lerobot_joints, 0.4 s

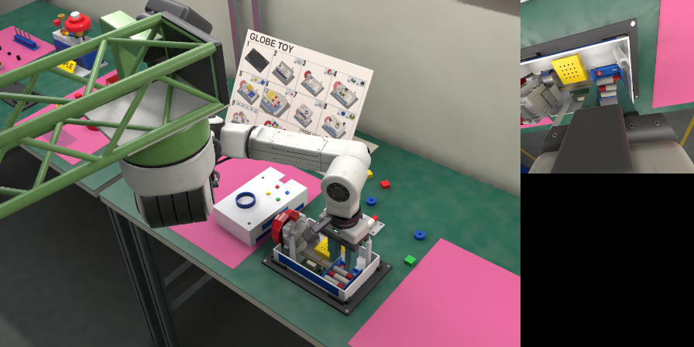R joints -59 67 102 119 -64 -92 -70, 661 -36 61, 0 0 -100, 14 -99 0, 32. Torso joints 447. Base. Camera 25 -686 1068, 43 64 -64, 78 -62 -8
{"j1.pos": -58.7, "j2.pos": 67.0, "j3.pos": 101.9, "j4.pos": 119.1, "j5.pos": -64.4, "j6.pos": -91.5, "j7.pos": -70.4, "grip.pos": 34, "t1.pos": 446.6, "forward.pos": 0.0, "left.pos": 0.0, "turn_left.pos": 0.0}

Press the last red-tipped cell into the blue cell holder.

{"j1.pos": -59.9, "j2.pos": 76.1, "j3.pos": 101.5, "j4.pos": 115.6, "j5.pos": -72.5, "j6.pos": -86.1, "j7.pos": -30.4, "grip.pos": 66, "t1.pos": 447.6, "forward.pos": 0.0, "left.pos": 0.0, "turn_left.pos": 0.0}
